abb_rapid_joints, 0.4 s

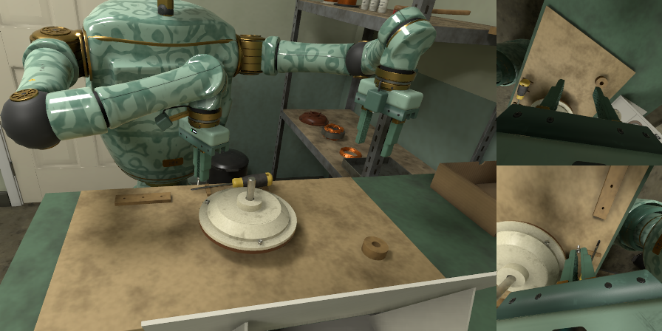R joints 95 11 -79 111 -138 127 124, 396 7 93, -1 -1 -100, -94 -33 1, 8. L joints 110 50 -77 87 147 -140 10, 554 320 203, 0 0 -100, 99 14 0, 55. Torso joints 227. Base. Camera 997 -196 471, -77 41 -48, 42 90 9
T_ROB_R: MoveAbsJ [95.3,11.4,-79.3,111.0,-138.5,127.2,123.9], vmax, fine, tool0;
T_ROB_R: g_MoveTo 7.8;
T_ROB_L: MoveAbsJ [110.0,49.9,-76.9,86.5,147.5,-140.0,9.9], vmax, fine, tool0;
T_ROB_L: g_MoveTo 54.7;
Set_torso [226.8];
Set_base [0.0,0.0,0.0];

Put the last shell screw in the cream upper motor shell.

T_ROB_R: MoveAbsJ [101.3,-2.8,-79.8,87.0,-136.1,125.1,116.0], vmax, fine, tool0;
T_ROB_R: g_MoveTo 0.0;
